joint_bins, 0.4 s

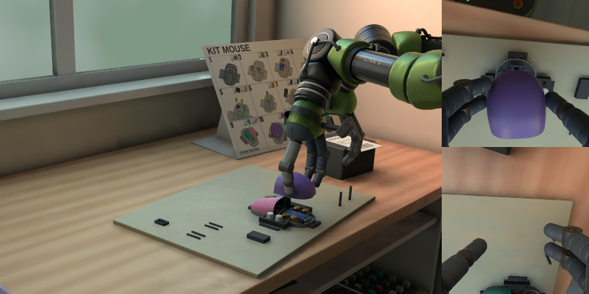R joints -35 -11 103 -20 -57 -148, 406 -31 92, 0 0 -100, -99 -15 0, 62, tips 0 -40 146, 12 39 147, -12 39 146. L joints -26 -10 101 -36 -106 -70, 367 150 86, 1 -2 -100, 1 100 -2, 59, tips 0 40 145, 12 -34 146, -12 -38 147. Torso joints 734. Base. Camera -137 1069 457, 58 -77 -29, -79 -61 3

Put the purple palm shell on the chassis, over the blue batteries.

128 128 128 128 128 128 127 128 128 128 128 128 128 128 128 128 127 132 106 129 141 123 89 128 128 128 128 128 128 128 128 128 128 128 128 128
